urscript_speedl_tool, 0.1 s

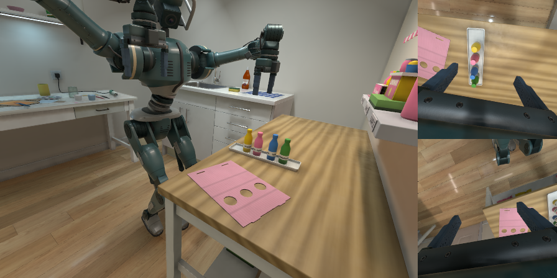R -188 36 612, 0 100 0, 68 0 73, 110. L 229 87 787, 0 100 0, 68 0 73, 110. Base. Camera 351, 3 37 93, 100 -7 0

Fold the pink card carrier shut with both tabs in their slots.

speedl(in_tool([0.000, 0.000, 0.000, 0.00, 0.00, 0.00]), a=5) # right
rq_move(0) # right
speedl(in_tool([0.000, 0.000, 0.000, 0.00, 0.00, 0.00]), a=5) # left
rq_move(0) # left
set_base([0.132, -0.169, -0.14])
